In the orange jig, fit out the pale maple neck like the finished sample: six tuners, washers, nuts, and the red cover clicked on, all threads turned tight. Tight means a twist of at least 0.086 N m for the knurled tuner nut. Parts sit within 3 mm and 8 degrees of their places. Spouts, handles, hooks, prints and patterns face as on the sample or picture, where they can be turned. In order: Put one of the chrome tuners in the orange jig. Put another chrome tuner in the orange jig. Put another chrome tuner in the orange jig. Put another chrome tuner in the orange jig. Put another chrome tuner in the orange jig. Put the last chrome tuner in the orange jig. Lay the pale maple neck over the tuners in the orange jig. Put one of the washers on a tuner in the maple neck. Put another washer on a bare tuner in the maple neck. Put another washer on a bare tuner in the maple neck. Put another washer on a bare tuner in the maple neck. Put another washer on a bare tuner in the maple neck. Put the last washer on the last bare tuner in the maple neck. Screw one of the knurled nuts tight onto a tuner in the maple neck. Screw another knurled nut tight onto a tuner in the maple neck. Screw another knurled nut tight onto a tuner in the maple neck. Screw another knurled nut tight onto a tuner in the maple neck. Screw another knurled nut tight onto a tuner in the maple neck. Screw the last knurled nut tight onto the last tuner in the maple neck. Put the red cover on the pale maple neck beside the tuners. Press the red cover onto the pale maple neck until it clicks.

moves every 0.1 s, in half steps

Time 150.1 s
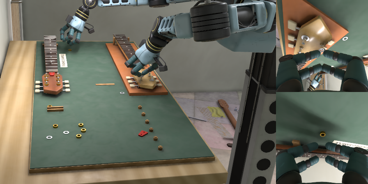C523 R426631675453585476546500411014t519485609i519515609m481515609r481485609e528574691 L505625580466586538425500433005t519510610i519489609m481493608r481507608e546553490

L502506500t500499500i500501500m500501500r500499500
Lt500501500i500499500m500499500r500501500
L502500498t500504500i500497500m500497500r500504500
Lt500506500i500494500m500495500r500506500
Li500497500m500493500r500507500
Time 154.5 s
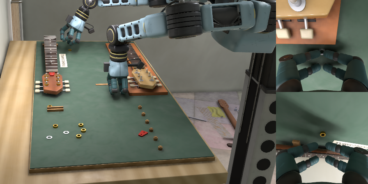C523 R426631675453585476546500411014t519485609i519515609m481515609r481485609e528574691 L488641565501600500521500402005t519510610i519489610m481490609r481509609e533558509

Lt500500499i500500499m500505500r500495500
Lt500498498i500502498m500500499r500500499
Lt500496498i500504497m500502498r500498498
Li500505497m500502497r500498497
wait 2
L502490500
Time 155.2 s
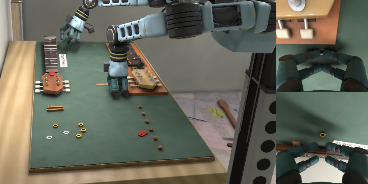C523 R426631675453585476546500411014t519485609i519515609m481515609r481485609e528574691 L488641565501600500521500402005t519510609i519489609m481493607r481506607e533558509

L504476503500502502500
L507456507500506502500
L513438517500512500500
L524428531500524500500
L536426546500534500500
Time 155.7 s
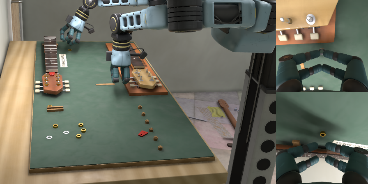C523 R426631675453585476546500411014t519485609i519515609m481515609r481485609e528574691 L491631569500600500512500401005t519510610i519489609m481493607r481506607e533554508

L543436558500542500500e491466525
L546450564500546500500
L548468567500546498500
L546484564500546498500
L540496553500540498500
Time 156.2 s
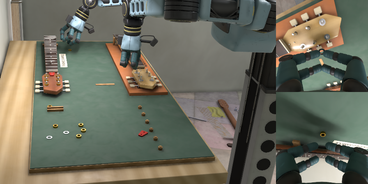C523 R426631675453585476546500411014t519485609i519515609m481515609r481485609e528574691 L500622583500600500480500402005t519510610i519489609m481493607r481506607e531548514

L532504541500532500500
L522506525
L512504511502510500500
hold
hold
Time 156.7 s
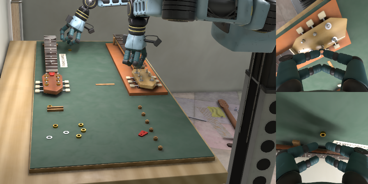C523 R426631675453585476546500411014t519485609i519515609m481515609r481485609e528574691 L503623587500600500468500405005t519510610i519489609m481493607r481506607e529549518

hold
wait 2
L503508496
L503514495
L503518495
L503518495
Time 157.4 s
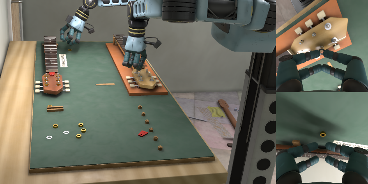C523 R426631675453585476546500411014t519485609i519515609m481515609r481485609e528574691 L503625587500600500468500405005t519510610i519489609m481493607r481506607e529550517

L503514496
L502512498
L502512498
L502510498t500497498i500504498m500501499r500499499
L502508498t500499500i500501500m500501500r500499500
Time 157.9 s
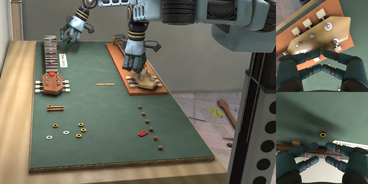C523 R426631675453585476546500411014t519485609i519515609m481515609r481485609e528574691 L503628586500600500468500405005t519510610i519489610m481493607r481506607e529551517

Lt500501500i500499500m500499500r500501500
Lt500504500i500497500m500497500r500503500
Lt500506500i500494500m500495500r500505500
Li500497500m500494501r500506501
Li500499499m500495501r500505501
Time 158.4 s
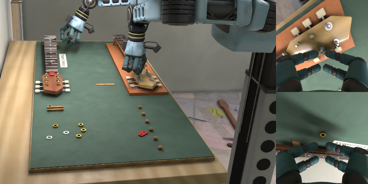C523 R426631675453585476546500411014t519485609i519515609m481515609r481485609e528574691 L503629586500600500468500405014t519515610i519485610m481489608r481511608e529552518

Lm500496501r500504501
hold
hold
L498490489500498502500t500500499
L492480480500496502500t500503499i500497500m500497500r500503500
L481472462497490504500
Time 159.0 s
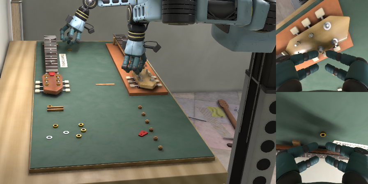C523 R425631675453585476546500411014t519485609i519515609m481515609r481485609e528574691 L502627585500600500469500405015t519516609i519485609m481485609r481515609e530551517

L473470443497486505500t500502500r500503500
L459472420496480509500
L450474402496478511500
L443478388495474513500
L440482382495474515500
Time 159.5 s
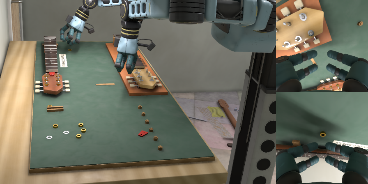C523 R426631675453585476546500411014t519485609i519515609m481515609r481485609e528574691 L493622569494600497482496402020t519518609i519482609m481482609r481518609e534548506

L437486379495472515500e533488448
L437490377495472515500
L437492377495472515500
L439496377495472515500
L437498379496472518500
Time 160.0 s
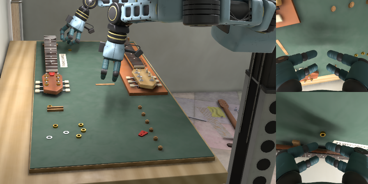C523 R426631675453585476546500411014t519485609i519515609m481515609r481485609e528574691 L480620544485598492503493400020t519518609i519482609m481482609r481518609e541546496

L437500379498472518500
L439504377498472518500
L439508377498472518500
L439512377498472518500
L439516379500472518500e503516495
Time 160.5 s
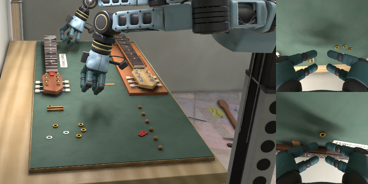C523 R426631675453585476546500411014t519485609i519515609m481515609r481485609e528574691 L466621518475596487524494403020t519518609i519482609m481482609r481518609e546549490

L439522379500472518500
L442526384500474518500
L448532396500476518500
L457538412501480516500
L468542436500486512500
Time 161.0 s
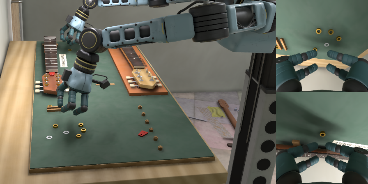C523 R426631675453585476546500411014t519485609i519515609m481515609r481485609e528574691 L454627494467593483542498409020t519518609i519482609m481482609r481518609e545554490

L480540459500490508500
L489530482
hold
hold
hold
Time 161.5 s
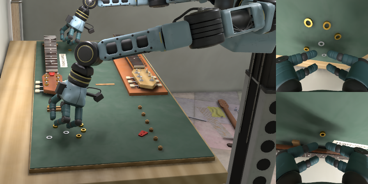C523 R426631675453585476546500411014t519485609i519515609m481515609r481485609e528574691 L451633489464592482546500411020t519518609i519482609m481482609r481518609e544558492

hold
L502498500
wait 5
L504498501
hold
L504498501
hold
hold
L500508502
L498518502500500502500
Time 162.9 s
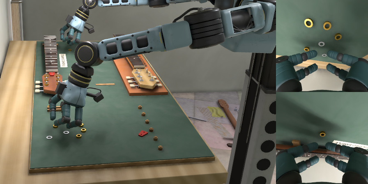C523 R426631675453585476546500411014t519485609i519515609m481515609r481485609e528574691 L450633489464592482546500411020t519518609i519482609m481482609r481518609e544558492

L499528504
L500530502
L502526500
L502518500
L504508501
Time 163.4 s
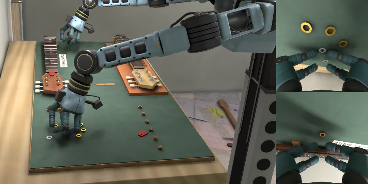C523 R426631675453585476546500411014t519485609i519515609m481515609r481485609e528574691 L450638489463591481546500411020t519518609i519482609m481482609r481518609e542561494

hold
hold
Lt500495500i500505500m500505500r500495500
hold
Lm500505500r500495500
Lt500495500i500505500m500505500r500495500
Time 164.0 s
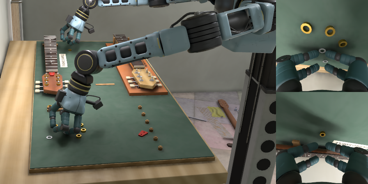C523 R426631675453585476546500411014t519485609i519515609m481515609r481485609e528574691 L450638489463591481546500411011t519514609i519487609m481487609r481513609e542561494

Li500505500m500505500r500495500
Lt500496500m500505500r500495500
Lt500496500i500504500m500505500r500495500
Lt500501500i500499500m500505500r500495500
Lt500499499i500501499m500500499r500500499
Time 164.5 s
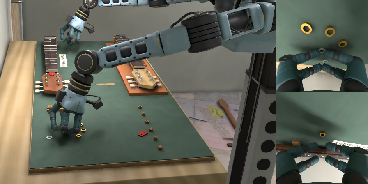C523 R426631675453585476546500411014t519485609i519515609m481515609r481485609e528574691 L450638489463591482546500411006t519511609i519489609m481494609r481507609e542561494

Lt500498498i500504497m500502497r500498497
hold
Lt500497499
hold
hold
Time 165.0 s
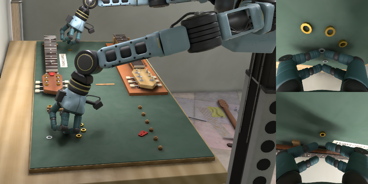C523 R426631675453585476546500411014t519485609i519515609m481515609r481485609e528574691 L450638489463591481546500411005t519511609i519489609m481494607r481507607e542561494

L504492503500502500500
L507480507498504500500
L516464522498508498500
L527452538499514496500t500498499i500503499m500501500r500499500
L540446563501522494500t500499499
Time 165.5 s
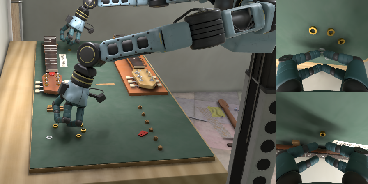C523 R425631675453585476546500411014t519485609i519515609m481515609r481485609e528574691 L452633493464592483541499409005t519510609i519489609m481494608r481507608e544558492

L551446582501530494500e526460475
L561452600502536492500i500503498
L568458610502542492500t500498499i500504498r500498499
L573466615502544492500m500502499
L572470617502544492500t500497498i500504497
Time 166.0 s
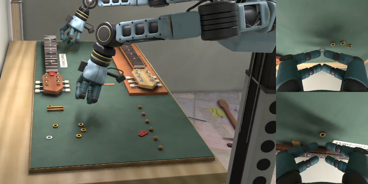C523 R426631675453585476546500411014t519485609i519515609m481515609r481485609e528574691 L465624515465593493515498401005t519511609i519490609m481494608r481507608e550551486

L574476619501544494500m500503498r500497498
L574480619503544495500
L576484619503546495500e500486502
L576484619503546496500i500505497e492486509
L578488620503546496500e485486515
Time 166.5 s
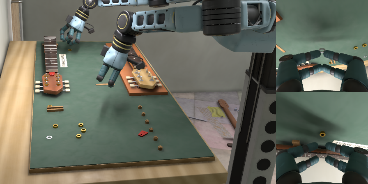C523 R426631675453585476546500411014t519485609i519515609m481515609r481485609e528574691 L480620540467594504483499401005t519510609i519490609m481494608r481507608e551548485

L578490620504544499500
L578492618504544499500
L578494618504546501500
L578496618504546503500
L578498618505546505500e466496536
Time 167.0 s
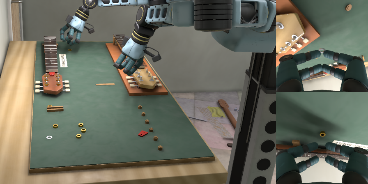C523 R426631675453585476546500411014t519485609i519515609m481515609r481485609e528574691 L496619565469594516453500412005t519510609i519490609m481494608r481507608e547547489

L579500616505544505500e463496541
L577502612505542505500e459498549
L570504600505538505500e461502549
L562506588505534505500
L548510567503526505500
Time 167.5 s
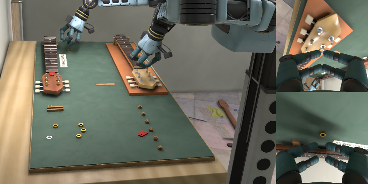C523 R426631675453585476546500411014t519485609i519515609m481515609r481485609e528574691 L510620587472592527430499429005t519510609i519490609m481494608r481507608e539547499

L537510548504520503500i500504497m500502499r500498499
L521508527t500498499i500503498m500501500r500499500
L512504513502506500500
hold
Lr500499499
hold
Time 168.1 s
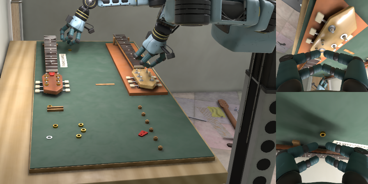C523 R426631675453585476546500411014t519485609i519515609m481515609r481485609e528574691 L513621592473591530425500434005t519510609i519490609m481494609r481507609e536548503

hold
hold
hold
hold
L501500496
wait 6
L505506497
L505512495
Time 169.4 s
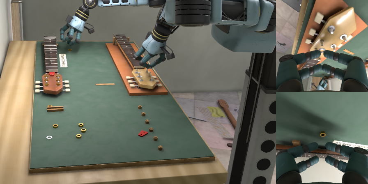C523 R426631675453585476546500411014t519485609i519515609m481515609r481485609e528574691 L513622592473591530425500434005t519510609i519490609m481494609r481507608e536548503

L505518495
L503516496
L502514498
L502512498
L502512498
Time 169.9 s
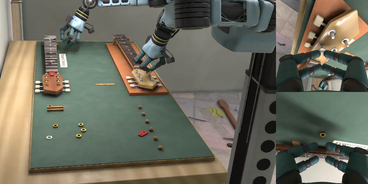C523 R426631675453585476546500411014t519485609i519515609m481515609r481485609e528574691 L513625591473591530425500434005t519510609i519490609m481494609r481507608e536550503

L502512498t500499499m500501499
Lt500499500i500501500r500499500
Lt500501500i500499500m500499500r500501500
Lt500503500i500496500m500496500r500504500
Lt500506500i500494500m500495500r500505500
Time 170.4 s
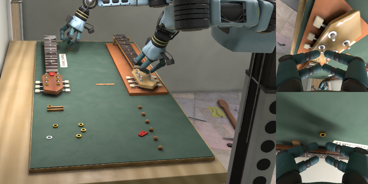C523 R426631675453585476546500411014t519485609i519515609m481515609r481485609e528574691 L513626591473591530425500434009t519512609i519488609m481491609r481509609e536551503

Lt500503500i500496500m500493500r500506500
Lr500505500
hold
hold
hold
L498490491500498500500
